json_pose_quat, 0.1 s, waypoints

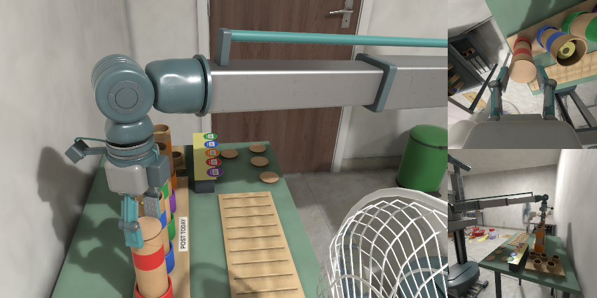R 1009 290 207, 0 0 -100, -34 -94 0, 53. Base. Camera 923 723 599, -8 -85 -51, -100 9 0
{"arm": {"position": [1.009, 0.290, 0.207], "rotation": [0.001, -0.985, 0.174, 0.002], "gripper": 0.053}, "base": [0.000, 0.000, 0.000]}

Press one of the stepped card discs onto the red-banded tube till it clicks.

{"arm": {"position": [1.009, 0.290, 0.204], "rotation": [-0.002, -0.984, 0.177, 0.000], "gripper": 0.064}, "base": [-0.001, 0.000, 0.000]}
